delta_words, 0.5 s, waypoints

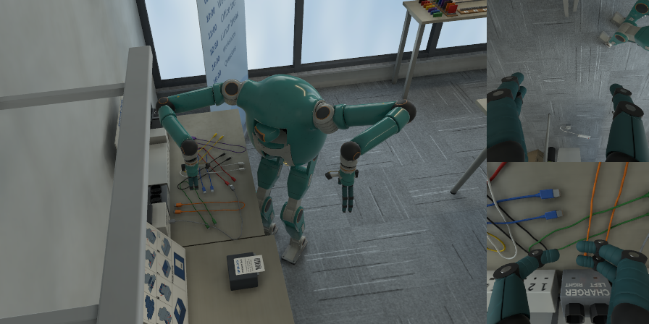R -303 1471 1415, -4 100 2, 14 3 -99, 22, tips 0 -20 129, 12 19 130, -12 19 130. L 338 1317 1179, 0 100 -1, -2 1 100, 126, tips 0 75 145, 12 -74 147, -12 -74 147. Base. Camera 2312, -3 69 73, 100 5 0

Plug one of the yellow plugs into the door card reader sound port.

R right 0 tipaway 0 open 1t500500500i500500500m500500500 L away 1 tipaway 0 B496512361
